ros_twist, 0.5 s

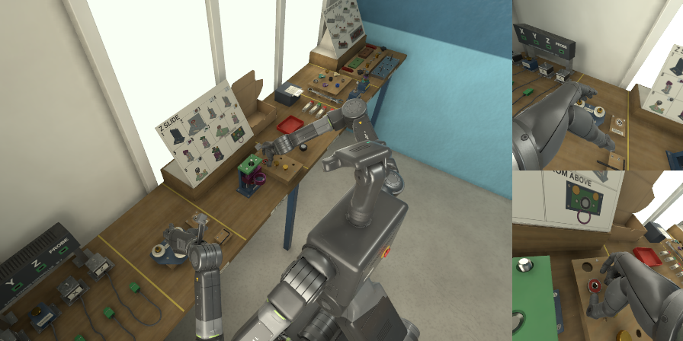R 566 -229 45, 12 15 -98, 83 -56 1, 29, tips 16 16 107, 16 78 107, 6 44 74, -10 40 66, -22 39 59. L 440 303 214, 49 -59 -64, -77 -64 0, 96, tips 15 12 123, 21 -106 124, 4 -106 125, -13 -107 122, -28 -104 102. Base. Camera -135 555 1145, 47 -48 -74, -73 -68 -2

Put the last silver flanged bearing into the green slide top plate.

right_twist: {linear: {x: -0.001, y: 0.002, z: -0.037}, angular: {x: 0.01, y: 0.01, z: -0.02}}
right_gripper: {position: 0.029}
right_thumb: {thumb_x: 0.000, thumb_y: 0.000, thumb_z: 0.000}
right_index: {index_x: 0.000, index_y: 0.000, index_z: 0.000}
right_middle: {middle_x: 0.000, middle_y: 0.000, middle_z: 0.000}
right_ring: {ring_x: 0.000, ring_y: 0.000, ring_z: 0.000}
right_little: {little_x: 0.000, little_y: 0.000, little_z: 0.000}
left_twist: {linear: {x: 0.000, y: 0.000, z: 0.000}, angular: {x: 0.00, y: 0.00, z: 0.00}}
left_gripper: {position: 0.096}
left_thumb: {thumb_x: 0.000, thumb_y: 0.000, thumb_z: 0.000}
left_index: {index_x: 0.000, index_y: 0.000, index_z: 0.000}
left_middle: {middle_x: 0.000, middle_y: 0.000, middle_z: 0.000}
left_ring: {ring_x: 0.000, ring_y: 0.000, ring_z: 0.000}
left_little: {little_x: 0.000, little_y: 0.000, little_z: 0.000}
cmd_vel: {linear: {x: 0.000, y: 0.000}, angular: {z: 0.000}}
